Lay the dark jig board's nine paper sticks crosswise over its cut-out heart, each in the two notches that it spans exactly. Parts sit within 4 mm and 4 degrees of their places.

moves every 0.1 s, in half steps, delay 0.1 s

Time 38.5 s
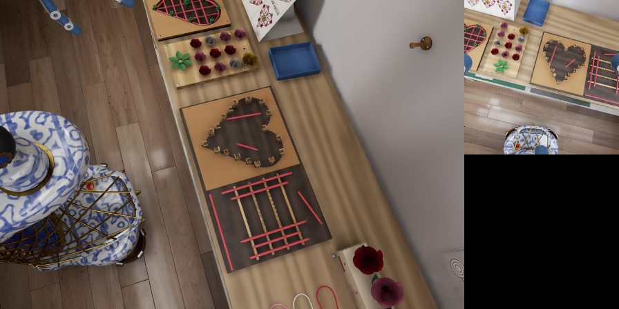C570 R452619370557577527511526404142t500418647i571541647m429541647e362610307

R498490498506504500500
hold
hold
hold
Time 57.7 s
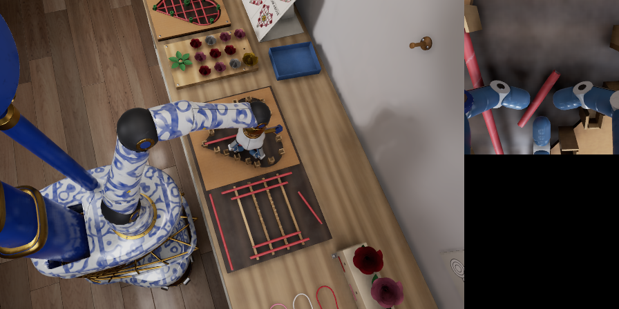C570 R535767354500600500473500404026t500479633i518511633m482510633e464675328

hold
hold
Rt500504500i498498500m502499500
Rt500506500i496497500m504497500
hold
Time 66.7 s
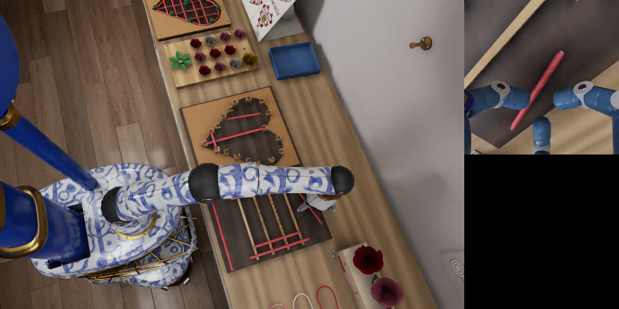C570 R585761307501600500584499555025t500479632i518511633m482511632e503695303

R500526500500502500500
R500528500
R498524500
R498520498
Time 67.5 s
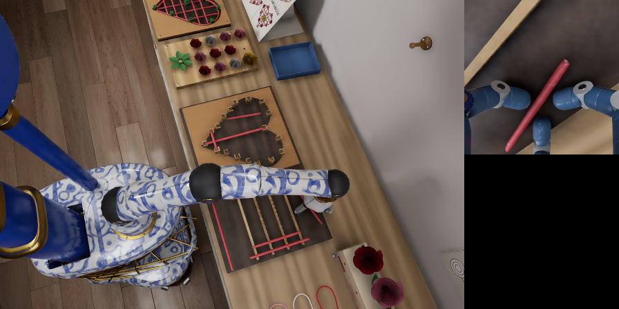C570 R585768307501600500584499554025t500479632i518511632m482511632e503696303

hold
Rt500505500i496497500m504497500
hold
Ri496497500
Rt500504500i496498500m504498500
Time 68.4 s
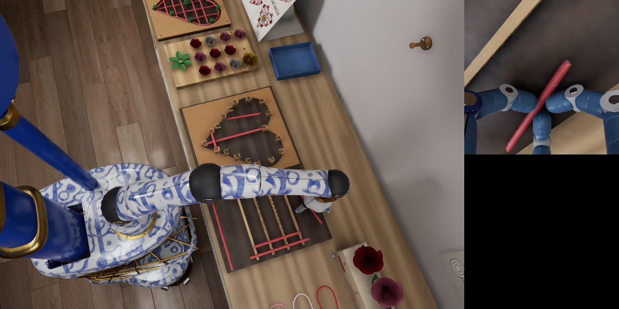C570 R585768306501600500584499554010t500486633i510507633m490507633e503696303

Ri496497500m504497500
Ri496497500m504497500
Ri496497500m504497500
Rt500502499i498498498m502499498
Rt500505498i496497496m504497496
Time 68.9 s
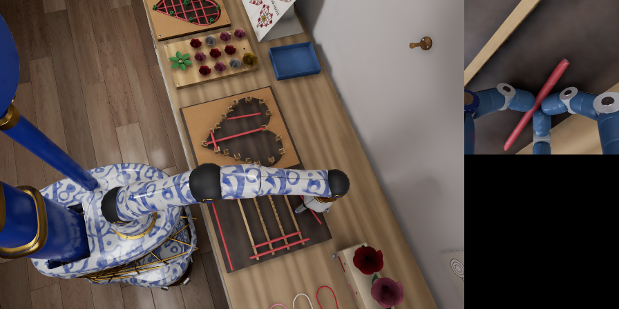C570 R585768307501600500584499554006t500484633i507504633m493504633e503696303

hold
R500496500t500505498
R500486500m505497497
R498472502500498500500
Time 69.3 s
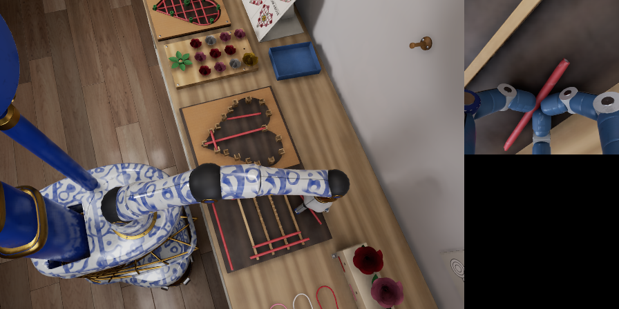C570 R585767306501600500584499554004t500485633i507504633m493504633e503696303

R495460505500494500500
R486452516500486500500
R472452530500472500500
R459460544500458502500
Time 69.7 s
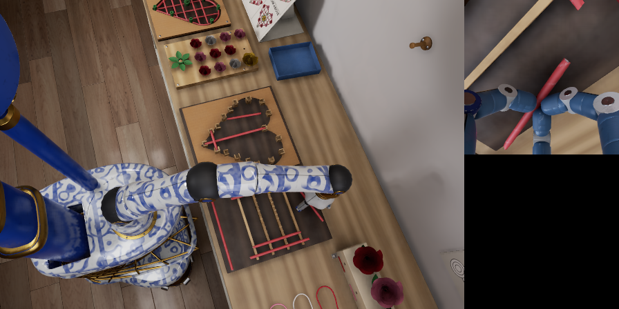C570 R582758309501600500579499561004t500486633i507504633m493504633e499692304

R447472555500448502500
R441486562500442502500
R438494564500440502500
R438498564500440502500
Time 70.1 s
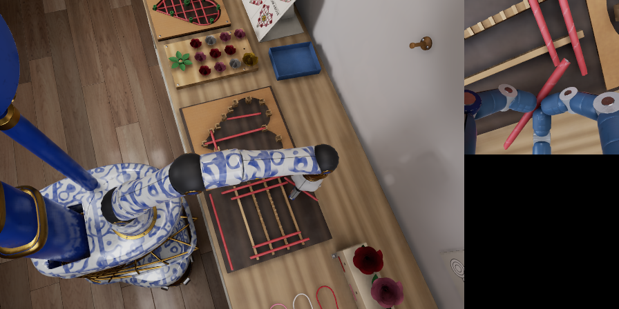C570 R572754320501600500553500585004t500486633i507504633m493504633e492685306

R438498564500440502500
R440500564500440502500
R440500564502440502500
R445504559502446502500
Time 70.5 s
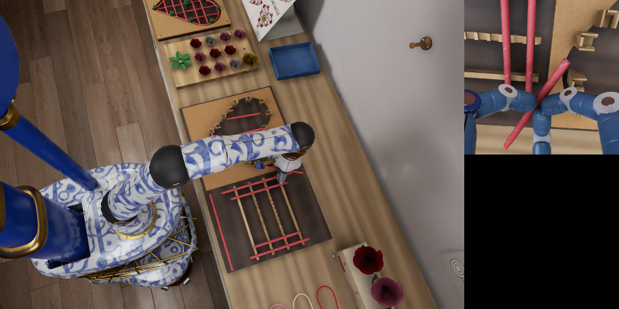C570 R556754336501600500502500600004t500486633i507505633m493504633e480677309

R454512548500456502500
R466520535500468502500
R480528519500482500500
R493526509500492500500
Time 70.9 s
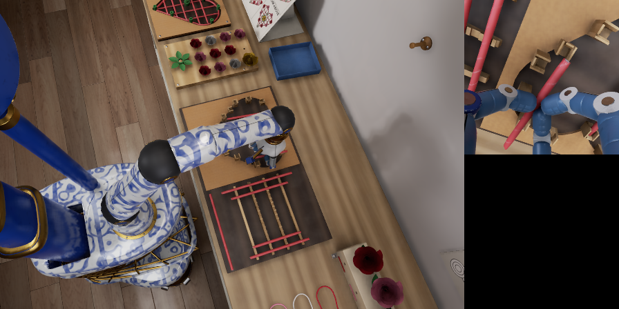C570 R547757346500600500472500596004t500486633i507505633m493504633e477676310

R498516502
R500510500
hold
hold
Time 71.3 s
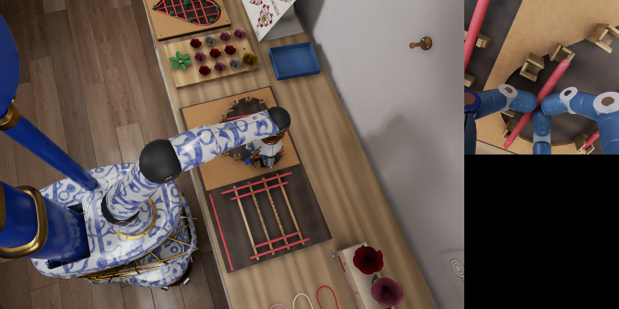C570 R547760347500600500470500595004t500486633i507505633m493504633e478676310

hold
R498506498502498500500
R496514499502496500500
R498516498
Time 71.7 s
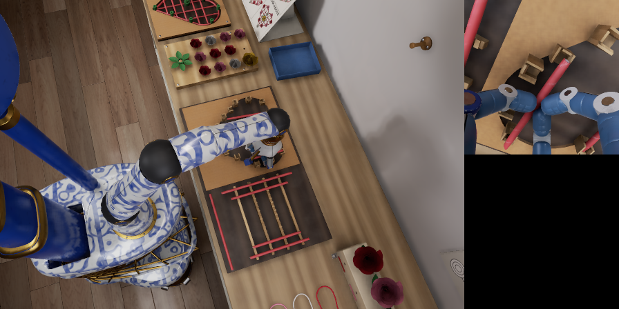C570 R546762346500600501469500595004t500486633i507505633m493504633e478676310

R500516500
R500512500
R500508500500500498500
R500504500
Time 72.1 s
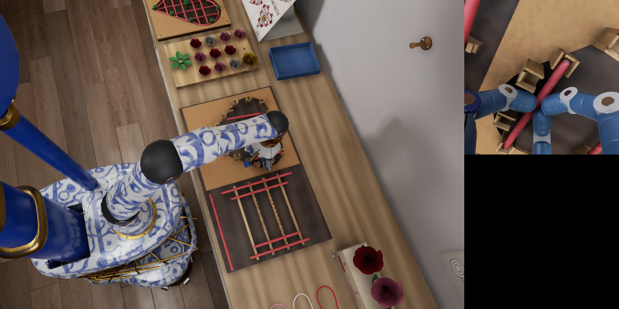C570 R546765346501600500469500595004t500486633i507505633m493504633e478676310

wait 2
Rt500503498i497498497m503498497
Rt500499499i502501498m497501498
Rt500495500i509504500m491505500
Rt500494500i511505500m489506500
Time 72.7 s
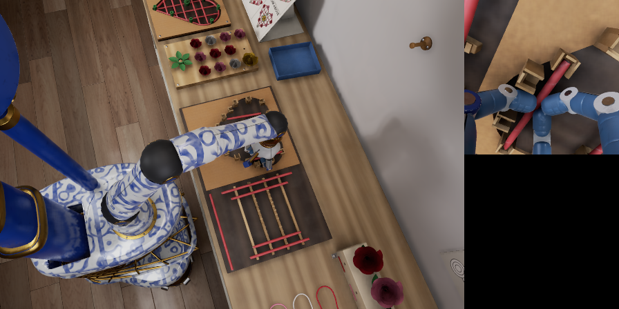C570 R546765346501600500469500595006t500485632i508505632m492505632e478676310

Ri509505501
hold
hold
hold
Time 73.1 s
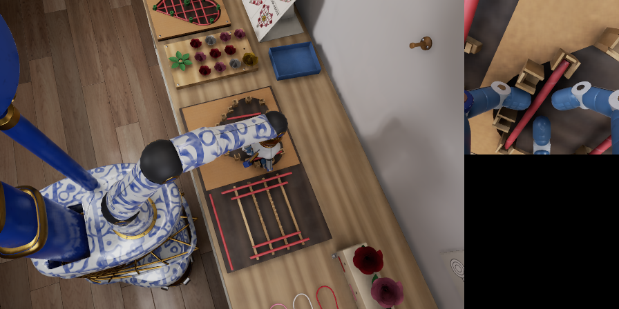C570 R546765346501600500469500595025t500480632i518510633m482511632e478676310

R500496500
R500486500
R498472496502500498500
R497460492507500491500
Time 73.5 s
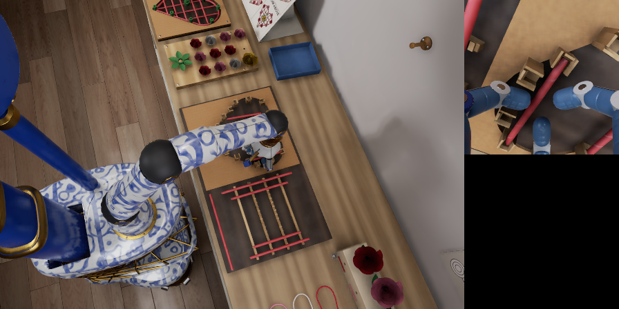C570 R546762346502600501469500595026t500479632i518511633m482511632e477675309

R491454477514500482500
R480456456524500471500
R474466437528500468500
R468480419525500479500
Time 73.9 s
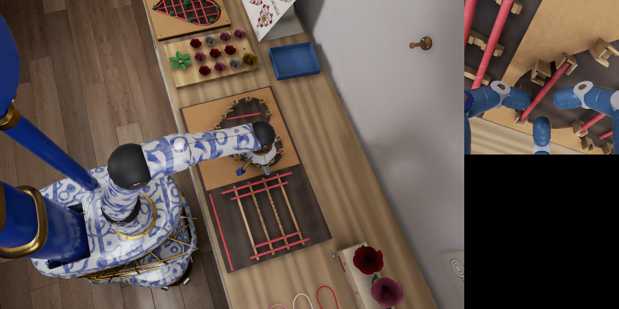C570 R544754340518597514468492594026t500479632i518511633m482511632e463670304

R466492412522500495500
R468498411516498512500
R474502421511496527500
R479506430508494543500
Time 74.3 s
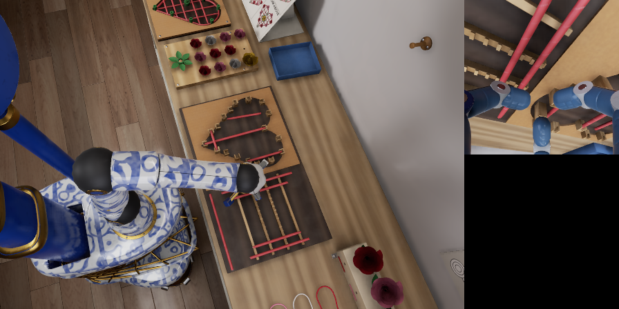C570 R536752319516594530468477592026t500479632i518511633m482511632e449666300

R485516449504494544500
R494526470500494532500
R496526488498496518500
R499520496
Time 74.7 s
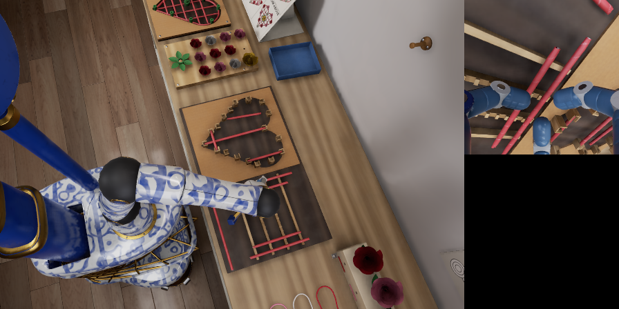C570 R533756312493595531471468590026t500479632i518511633m482511632e460669297

R500510500
hold
hold
hold
R499510504
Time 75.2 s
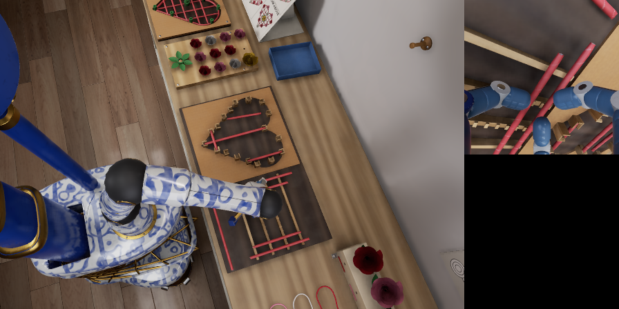C570 R533758311491595531471468590026t500479632i518511633m482511632e463669296

R497522508
R497526510
R497522508
R499516506
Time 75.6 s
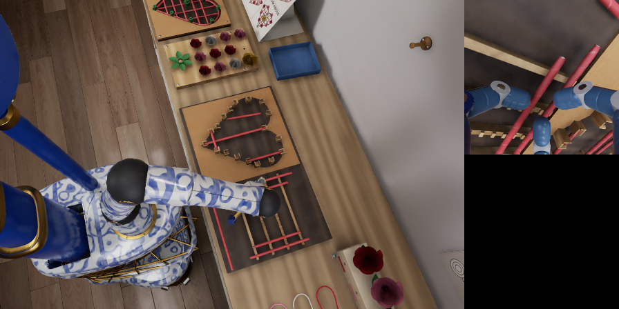C570 R533762313491595531471468590026t500479632i518511633m482511632e464670296

R499512504
hold
hold
hold
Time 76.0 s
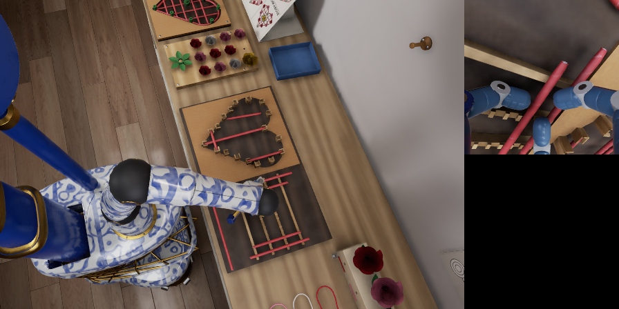C570 R532765314491595531471468590026t500479632i518511633m482511632e465670296

Rt500505500i496497500m504497500
hold
Rt500505500i496497500m504497500
Rt500504500i495497500m504498500
Rt500503500i495498500m504498500
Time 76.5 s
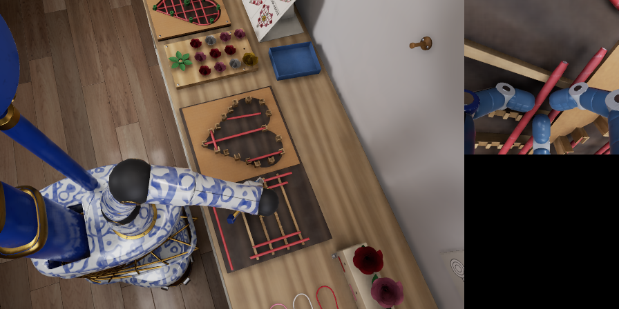C570 R532765314491595531471468590016t500485632i514508633m486508632e465670296

Rt500503500i495498500m504498500
Rt500499500i495497500m504498500
Ri495497500m504497500
Ri495496499m505497500
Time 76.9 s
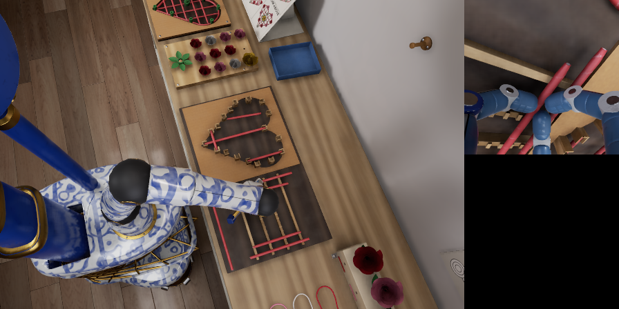C570 R532765314491595531471468590008t500486633i509506633m490506633e465670296

Ri495496499m505497500
Ri499498499m501499499
Rt500503499i497497497m503498497
Rt500504498i495496495m504497495
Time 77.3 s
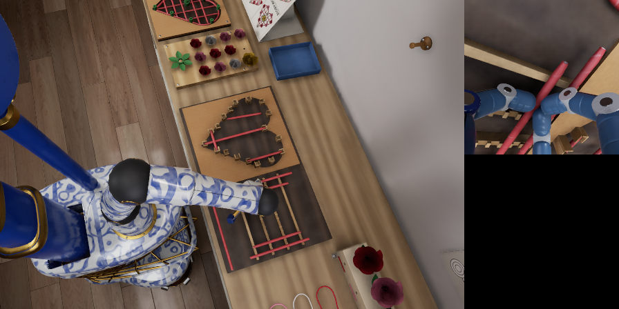C570 R532764314491595531471468590005t500485633i506504634m493504633e465670296

hold
R500496500t500504498m505497496
R500486500t500505497i494496495m506496495
R501474504498500500500i493495495m507496495
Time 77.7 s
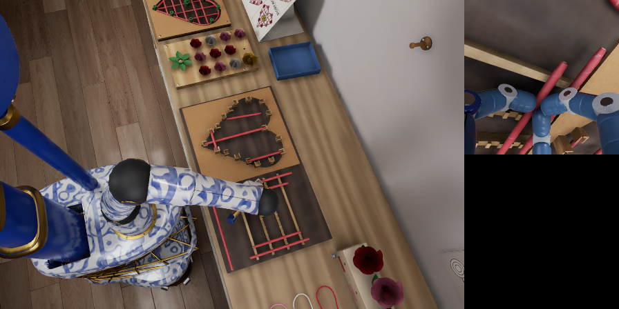C570 R532764314491595531471468590004t500486633i506504633m492504633e464670296

R504464512494500499500
R507458535485500496500t500506497i492495494m508496494
R507462570471500492500
R503474602454500490500
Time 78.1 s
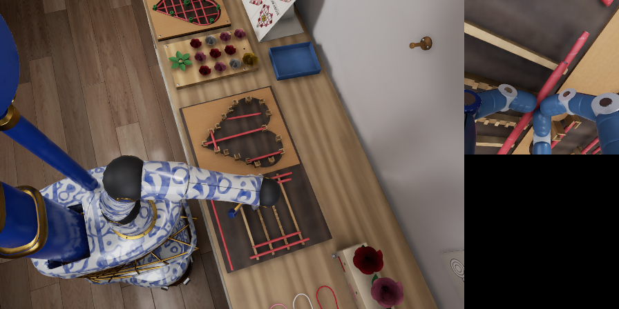C570 R533756320494597522471477593003t500486632i505504633m493504632e460669300

R492488626444500485500
R480502628443500483500
R470514611452500484500
R472524578464500486500
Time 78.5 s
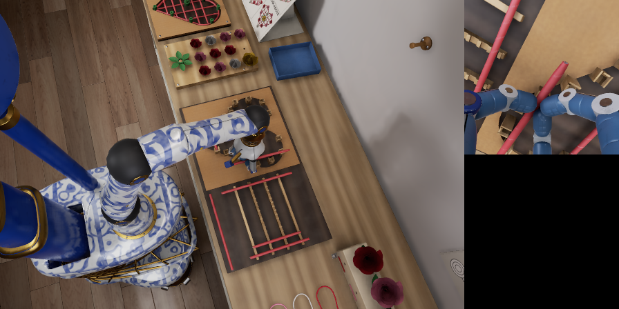C570 R532754342503599487470514595003t500486632i505505633m493505632e464670309

R482530545481500492500
R492528519492500497500
R497518504
R498510500
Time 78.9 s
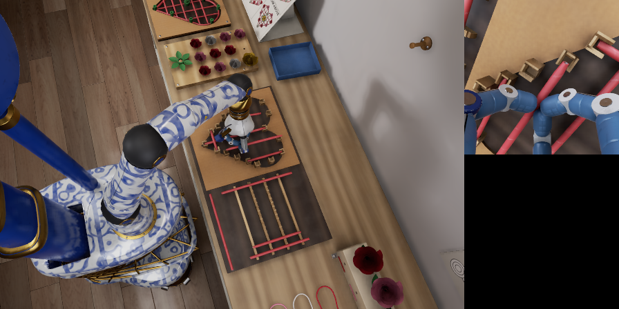C570 R528760354509594468472533590003t500486632i505505633m493505632e469674318

R500504498
hold
hold
R500508500502498500500
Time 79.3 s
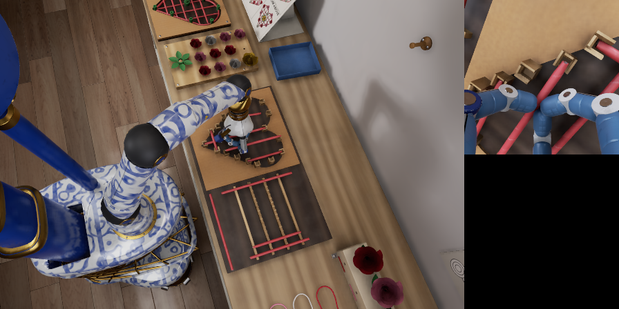C570 R527761354509595469472532590003t500486632i505505633m493505632e469674318

R500516500502496502500
R500518498
R500518500
R500514500
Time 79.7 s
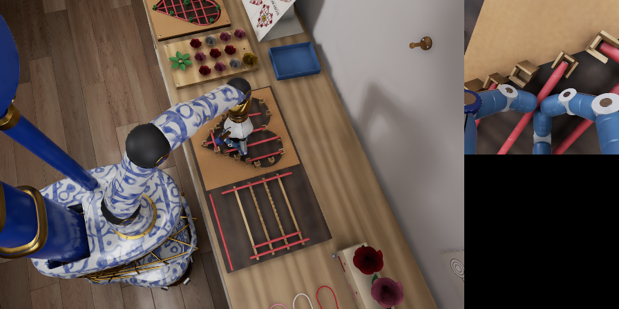C570 R528765354509595470470531590003t500486632i505505633m493505632e470674318

R500510500
hold
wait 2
Rt500503498i497497496m503497497
Rt500499499i505501498m496501499
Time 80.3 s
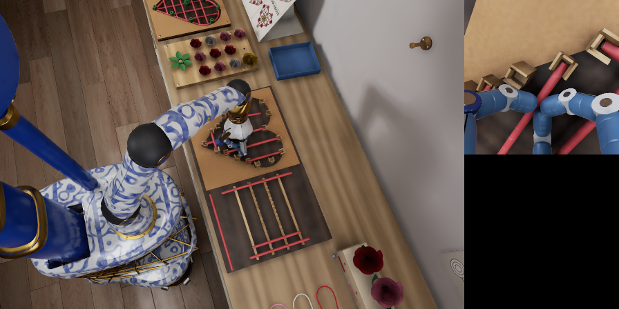C570 R528766354509595470470531590003t500486632i505505633m494505632e471674318

Rt500496500i510504500m491504500
Rt500496501m491504501
Rt500496501i507503501m493504501
R500500498t500498500
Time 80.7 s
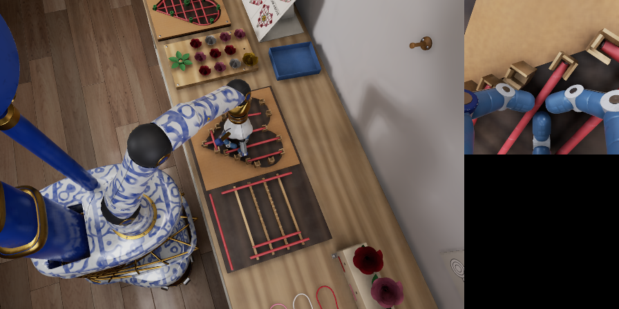C570 R528766354509595470470531590017t500482633i514508632m486508632e471674318

Rm499501500
R500498500
R500490500
R500478502t500501500
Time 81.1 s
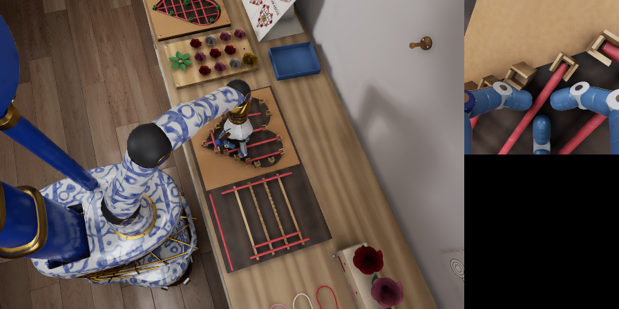C570 R527766353509595470470531590021t500481632i516509633m484510633e470674318

R501466504503500496500
R501458510509498489500
R506454528522498479500
R512456545533500476500
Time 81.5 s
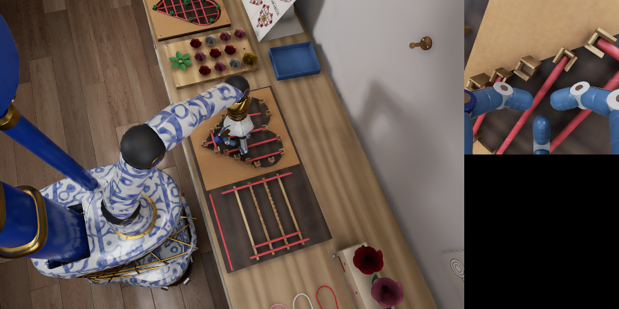C570 R528758356515596475471528591021t500482632i516509633m484510633e464671315

R516470562538502481500
R520484576535502491500
R523496582529504504500
R524504580522504515500
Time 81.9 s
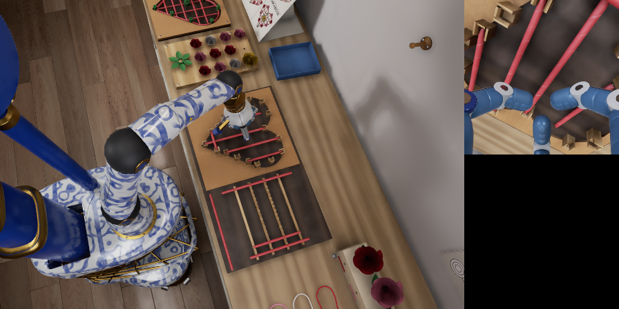C570 R531752369526597497475509596021t500482632i516509633m484510633e461670314

R524514574509504525500
R520526560496504533500
R513534539493504525500
R507536519494502515500
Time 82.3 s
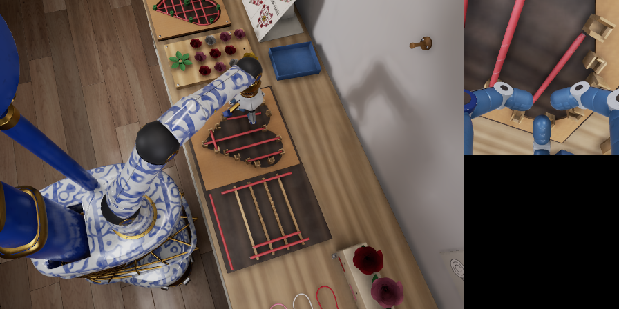C570 R536756385506600502478499598021t500482632i516509633m484510633e480681325

R501526506497500506500
R500514500
R498506498
R500502500
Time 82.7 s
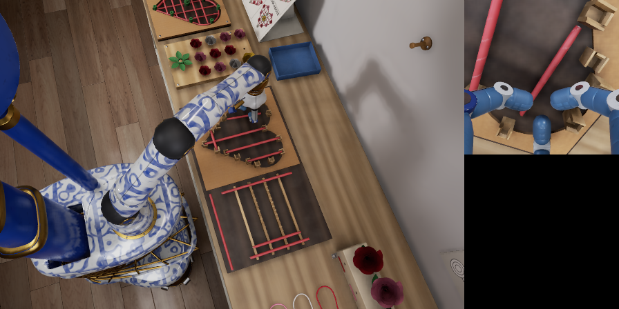C570 R536761387501600500479500598021t500482632i516509633m484510633e483683327

hold
hold
R498512500500500502500
R498524500
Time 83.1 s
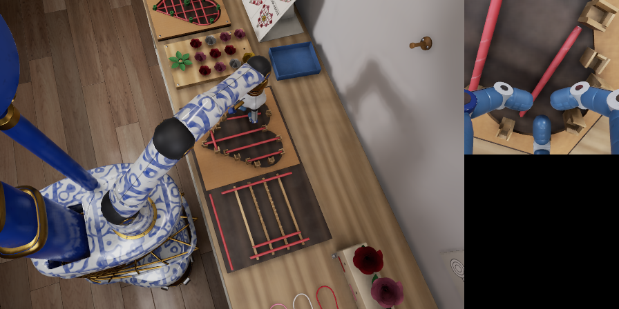C570 R536761387501600500479500598021t500482632i516509633m484510633e483684327

R500526500
R500524498
R500520500
R500512500
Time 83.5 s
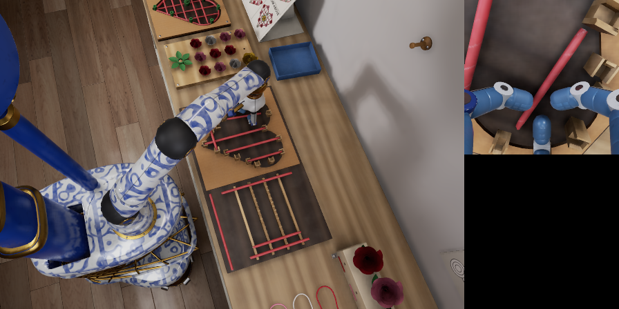C570 R536767387501600500479500598021t500482632i516509633m484510633e484685327

R500506500
hold
hold
Rt500502500i497499500m502498500
Rt500505500i496498500m504497500
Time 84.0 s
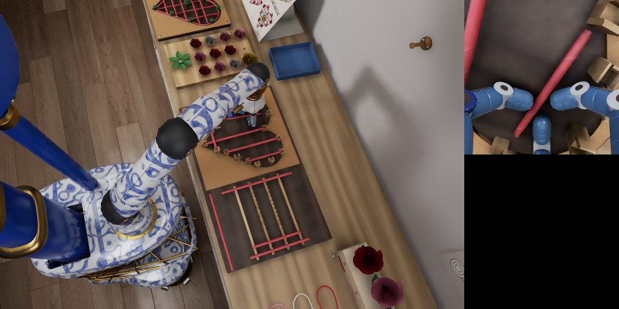C570 R536768387501600500479500598021t500482632i516509633m484510632e484685327

Ri496498500
Rt500504500i496498500m504498500
Rt500499500i496498500m504498500
Ri496497500m504497500
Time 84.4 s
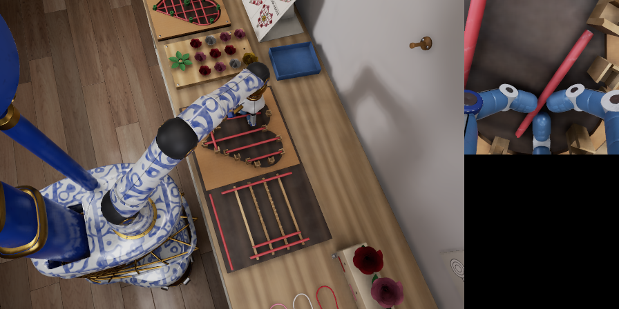C570 R536768387501600500479500598011t500486633i511507633m489507633e484685327

Ri496497500m504497500
Ri495497500m504497500
Ri495497500m505497500
Ri498498500m503498500
